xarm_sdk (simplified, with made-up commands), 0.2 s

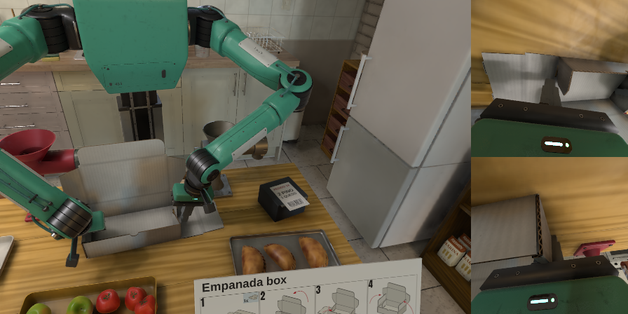R 460 -226 19, -59 3 -81, -5 -100 0, 9. L 517 43 38, -13 -24 -96, -5 -97 25, 0. Base. Camera 1157 -93 717, -75 34 -57, 37 93 7
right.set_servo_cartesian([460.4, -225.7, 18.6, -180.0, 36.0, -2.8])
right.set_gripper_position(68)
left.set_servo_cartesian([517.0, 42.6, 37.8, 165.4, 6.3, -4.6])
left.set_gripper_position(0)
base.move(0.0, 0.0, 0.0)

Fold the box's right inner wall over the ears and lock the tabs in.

right.set_servo_cartesian([461.0, -227.0, 9.7, -180.0, 39.5, -2.4])
right.set_gripper_position(2)
left.set_servo_cartesian([515.4, 91.5, 34.7, 162.0, 7.3, -5.3])
left.set_gripper_position(1)
base.move(-0.1, -0.1, 0.0)
